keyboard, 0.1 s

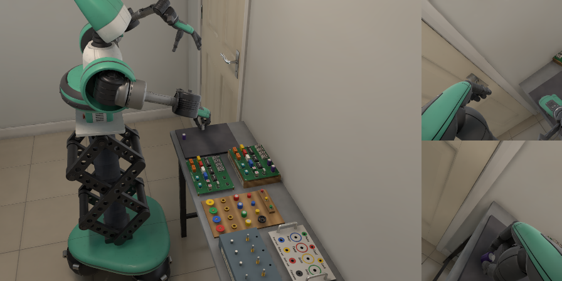R -13 1098 1629, 6 100 2, 95 -6 29, 5, tips 15 32 124, 16 60 125, 7 44 70, -9 40 61, -20 39 55. L -94 729 1718, 0 100 0, -96 0 -27, 96, tips 15 12 123, 21 -106 124, 4 -106 125, -13 -107 122, -28 -104 102. Base. Camera 1119, 1 59 81, 100 -2 0

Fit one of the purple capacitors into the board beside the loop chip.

R> r4 s1 x5 middle 0 0 -1
